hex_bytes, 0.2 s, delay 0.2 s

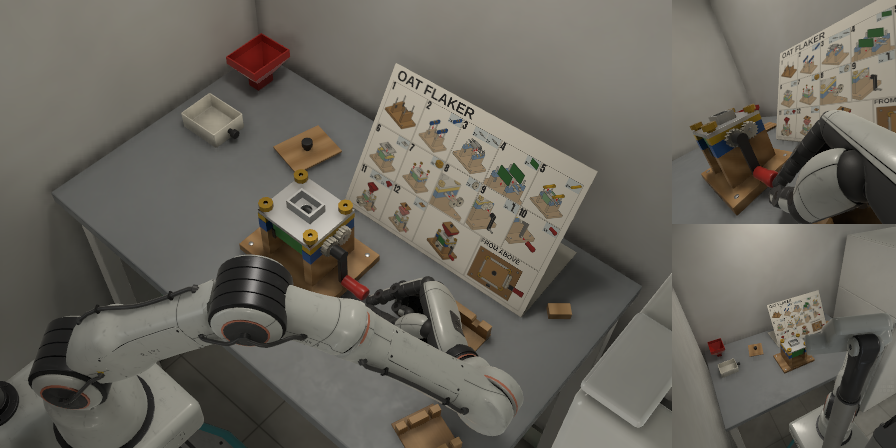R 46 1209 784, -77 50 40, 33 -23 91, 0, tips 21 56 177, 23 74 178, 9 62 101, -14 57 90, -30 56 81. Base. Camera 2101, -1 78 63, 100 2 0

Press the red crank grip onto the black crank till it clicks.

810813822800800800FFF8008008008008008008008008008018037F0800800800800800800
